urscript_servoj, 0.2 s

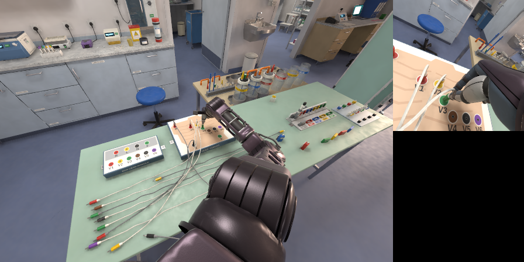R joints -14 49 31 94 33 -68 41, 375 -558 942, 12 8 -99, 59 -81 1, 0, tips 13 33 106, 14 46 106, 5 36 63, -8 33 56, -18 33 50. Torso joints 762. Base. Head -56 48. Camera 93 -69 1482, 37 -56 -74, -83 -55 0
servoj([-0.2517, 0.8505, 0.5410, 1.6471, 0.5757, -1.1850, 0.7187])
rq_move(255)
set_thumb([0.013, 0.033, 0.106])
set_index([0.014, 0.046, 0.106])
set_middle([0.005, 0.036, 0.063])
set_ring([-0.008, 0.033, 0.056])
set_little([-0.018, 0.033, 0.050])
set_torso([0.762])
set_base([0.000, 0.000, 0.0000])
set_head([-0.9856, 0.8304])

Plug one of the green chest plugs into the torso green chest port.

servoj([-0.2419, 0.8414, 0.5236, 1.6185, 0.5741, -1.1651, 0.7101])
set_thumb([0.014, 0.052, 0.098])
set_index([0.017, 0.027, 0.098])
set_middle([0.005, 0.036, 0.061])
set_ring([-0.008, 0.033, 0.054])
set_little([-0.018, 0.033, 0.048])
set_base([0.000, 0.000, 0.0003])
